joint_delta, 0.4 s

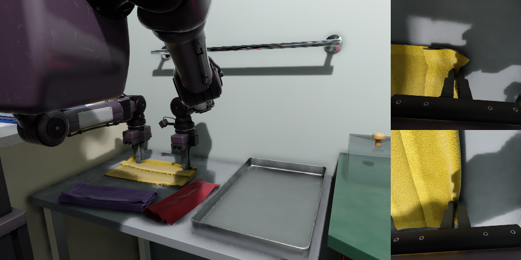R joints 51 -12 -32 28 -57 -69 -6, 568 28 739, 0 -1 -100, 100 0 0, 6. L joints 22 0 0 71 1 -93 -91, 564 225 738, 0 0 -100, 100 -1 0, 6. Torso joints 722. Base. Camera -257 -432 1104, 86 44 -25, 44 -90 -4

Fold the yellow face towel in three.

R458527497607446475568500 L473500500555500495504499 B500500500
